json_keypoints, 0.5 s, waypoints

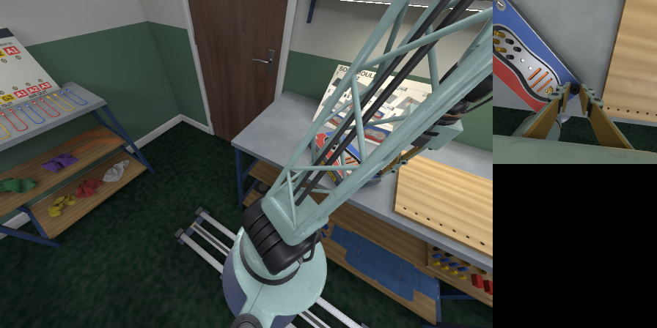R -189 -469 88, 0 1 -100, -100 -1 0, 26. Base. Camera 23 147 595, 36 -52 -77, -83 -56 0
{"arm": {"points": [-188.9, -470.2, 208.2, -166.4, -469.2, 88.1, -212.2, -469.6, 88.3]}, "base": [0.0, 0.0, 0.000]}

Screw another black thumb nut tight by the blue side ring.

{"arm": {"points": [-190.0, -469.6, 207.8, -182.3, -477.1, 87.9, -196.5, -462.8, 87.8]}, "base": [-0.8, 0.0, 0.000]}
